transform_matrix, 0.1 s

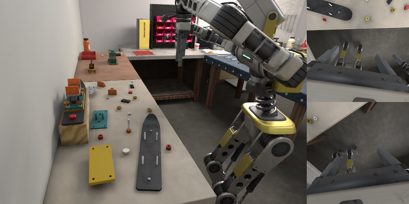R 369 -300 217, 1 0 -100, 0 -100 0, 110. L 401 -22 334, 0 0 -100, 0 -100 0, 110. Base. Camera 533 911 514, -2 -91 -42, -100 0 3
right matrix: 1.000 0.004 0.007 0.369 0.004 -1.000 0.000 -0.300 0.007 0.000 -1.000 0.217; gripper: 0.110
left matrix: 1.000 0.001 0.003 0.401 0.001 -1.000 0.000 -0.022 0.003 0.000 -1.000 0.334; gripper: 0.110
base: 0.000 0.000 0.000

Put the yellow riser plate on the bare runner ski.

right matrix: 1.000 0.003 0.003 0.371 0.003 -1.000 -0.001 -0.300 0.003 0.001 -1.000 0.216
left matrix: 1.000 0.000 0.000 0.403 0.000 -1.000 0.000 -0.022 0.000 0.000 -1.000 0.333
base: 0.028 0.000 0.002
